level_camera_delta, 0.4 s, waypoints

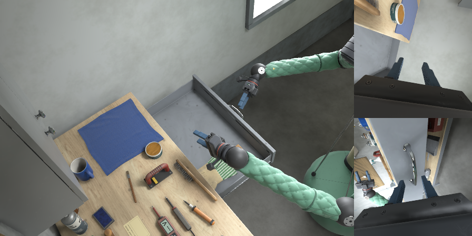R 153 1559 1089, -52 36 -78, 19 93 30, 44. L -69 1307 762, -72 24 65, -18 -97 16, 50. Camera 2376, -10 83 55, 99 12 0

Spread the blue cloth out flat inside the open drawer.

R491418501521499498500 L500500500500500500500
